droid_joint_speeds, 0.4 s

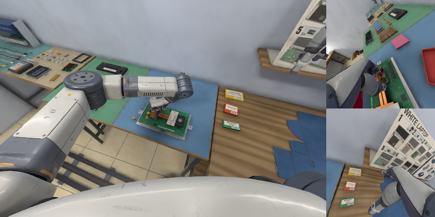R joints 130 83 -94 121 -107 114 -103, 410 -450 366, 0 0 -100, 62 -79 0, 96, tips 15 -12 123, 21 106 124, 4 106 125, -13 107 122, -28 104 102. L joints 80 -1 -98 84 65 -115 154, 498 -18 61, 1 0 -100, -33 -94 0, 11, tips 15 -29 124, 15 -65 125, 6 -44 72, -10 -40 65, -22 -39 59. Torso joints 691. Base. Head -5 54. Camera 123 -6 573, 59 -5 -81, -9 -100 0

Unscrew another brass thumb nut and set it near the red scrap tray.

[0.00, -0.01, 0.00, -0.01, 0.00, 0.00, 0.00, 0.00, 0.000, 0.000, 0.000, 0.000, 0.000, 0.000, 0.000, 0.000, 0.000, 0.000, 0.000, 0.000, 0.000, 0.000, 0.000, 0.37, 0.45, -0.44, 0.87, -0.60, 1.05, -1.35, 0.89, 0.000, 0.000, 0.000, 0.000, 0.000, 0.000, 0.000, 0.001, 0.005, 0.000, 0.000, 0.000, 0.000, 0.000, 0.000, -0.003, 0.000, 0.000, 0.000, 0.00, 0.00]
